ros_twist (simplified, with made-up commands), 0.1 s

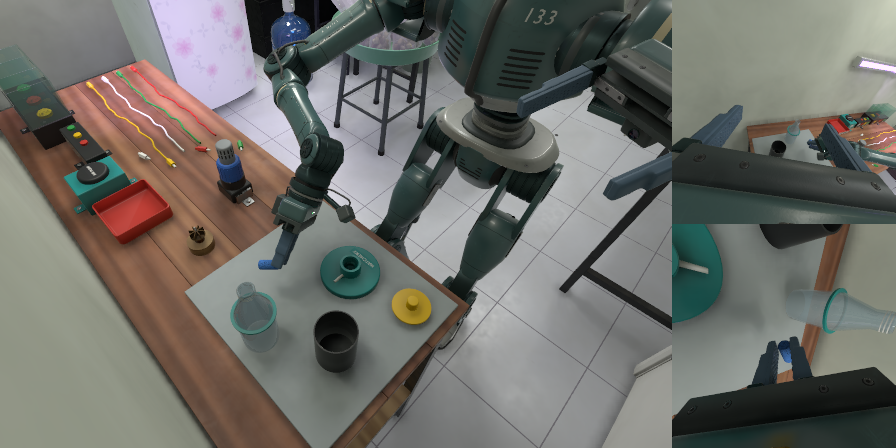R 567 -77 95, 65 13 -75, 66 39 64, 18. L 426 231 464, 87 -42 -27, -43 -90 2, 110. Base. Camera 779 278 683, -45 -45 -77, -71 70 1

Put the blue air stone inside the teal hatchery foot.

right_twist: {linear: {x: -0.100, y: 0.027, z: 0.021}, angular: {x: 1.70, y: 0.09, z: -0.83}}
right_gripper: {position: 0.014}
left_twist: {linear: {x: 0.000, y: 0.000, z: 0.000}, angular: {x: 0.00, y: 0.00, z: 0.00}}
left_gripper: {position: 0.110}
cmd_vel: {linear: {x: 0.000, y: 0.000}, angular: {z: 0.00}}
